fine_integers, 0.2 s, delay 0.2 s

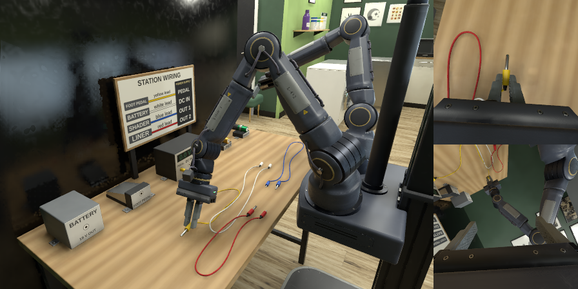R 396 -71 1167, -16 94 -31, -93 -4 36, 110. L 384 430 871, -6 46 -89, 99 14 0, 12. Base. Camera -54 914 1398, 53 -75 -39, -82 -57 -1
39590,-7125,116660,-13536,16866,13767,11000,38399,42974,87102,-18069,-20710,-4416,1228,0,0,0

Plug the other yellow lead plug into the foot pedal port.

39595,-7119,116662,-13538,16862,13753,11000,38439,42562,88553,-18045,-20697,-4393,0,10,1,0
